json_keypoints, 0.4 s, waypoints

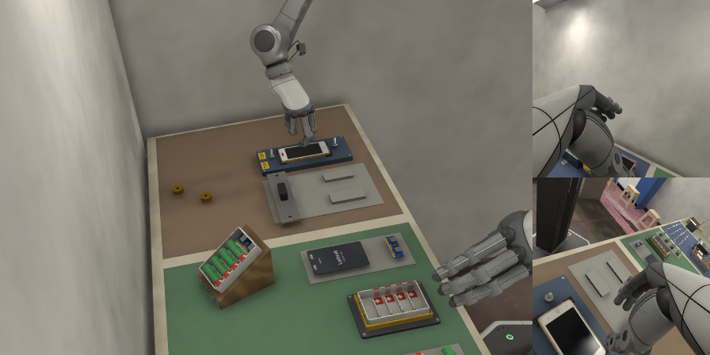R 293 -612 103, 2 -12 -99, 18 98 -11, 42, tips 14 21 134, 26 79 136, 7 79 135, -11 44 71. L 611 68 340, 53 -61 -59, -85 -35 -40, 104, tips 9 10 133, 25 -112 135, 7 -113 135, -11 -113 131. Base. Camera 1149 425 944, -48 -66 -58, -76 64 -10
{"right": {"points": [290.6, -598.1, 222.1, 287.1, -642.1, 106.4, 298.0, -581.9, 99.5], "thumb": [13.7, 21.3, 134.2], "index": [26.0, 78.7, 135.6], "middle": [7.0, 79.4, 135.3], "ring": [-10.6, 43.5, 70.9]}, "left": {"points": [547.4, 141.3, 410.4, 559.0, 46.6, 314.8, 663.6, 89.7, 364.8], "thumb": [8.8, 9.9, 133.1], "index": [24.9, -112.5, 134.8], "middle": [6.5, -112.5, 135.3], "ring": [-11.3, -113.2, 131.3]}, "base": [0.0, 0.0, 0.000]}

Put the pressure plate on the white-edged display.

{"right": {"points": [353.4, -548.4, 228.0, 352.0, -599.5, 116.1, 335.5, -549.4, 106.3], "thumb": [14.6, 25.9, 133.7], "index": [26.0, 75.2, 135.6], "middle": [7.0, 75.8, 135.3], "ring": [-10.6, 43.5, 70.8]}, "left": {"points": [546.8, 140.8, 411.0, 558.2, 46.3, 315.3, 662.9, 89.2, 365.4]}, "base": [-0.1, 0.1, 0.000]}
